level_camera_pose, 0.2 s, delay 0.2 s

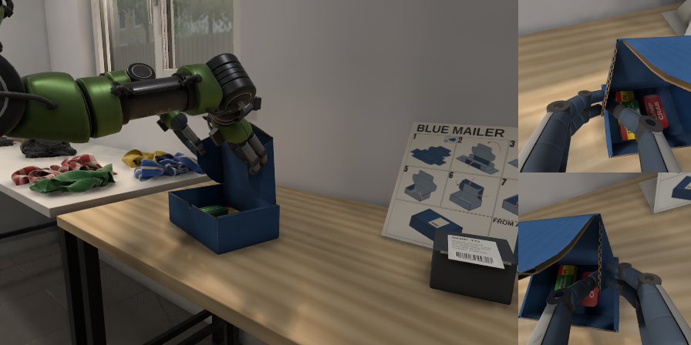R -12 149 781, 39 77 50, 68 12 -72, 0, tips 0 -7 144, 12 8 146, -12 7 146. L -155 149 977, 55 79 28, 44 2 -90, 0, tips 0 6 144, 12 -7 144, -12 -9 145. Base. Camera 330, 0 21 98, 100 -1 0
R497537445539577550568512428000t500500500i500500500m500500500 L461537494555579528544502410000t500500500i500500500m500500500 B500500500

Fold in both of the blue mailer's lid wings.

R492541444555563555563513423000t500522487i500481491m500482492 L459541489560564548563498423000t500479487i500513494m500517493
